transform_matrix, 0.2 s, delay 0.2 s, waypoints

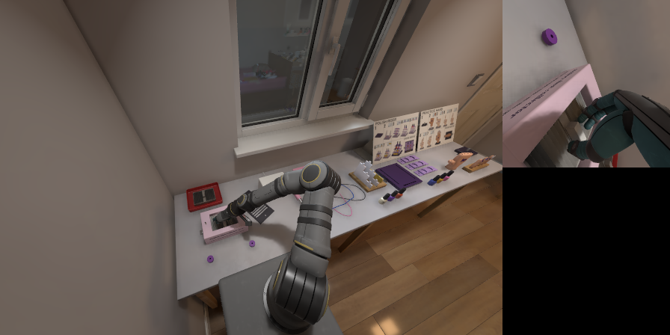R 449 124 68, 40 0 -92, 0 100 0, 27, tips 12 20 105, 20 59 105, 5 59 105. Base. Camera 17 131 819, 68 -24 -70, -33 -94 0
matrix: -0.915 -0.004 0.403 0.449 -0.005 1.000 -0.002 0.124 -0.403 -0.004 -0.915 0.068; gripper: 0.027; thumb: 0.012 0.020 0.105; index: 0.020 0.059 0.105; middle: 0.005 0.059 0.105
base: 0.000 0.000 0.000

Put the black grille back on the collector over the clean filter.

matrix: -0.910 0.319 0.264 0.454 0.307 0.948 -0.087 0.110 -0.278 0.002 -0.961 0.122; gripper: 0.032; thumb: 0.012 0.017 0.105; index: 0.020 0.062 0.105; middle: 0.005 0.062 0.105
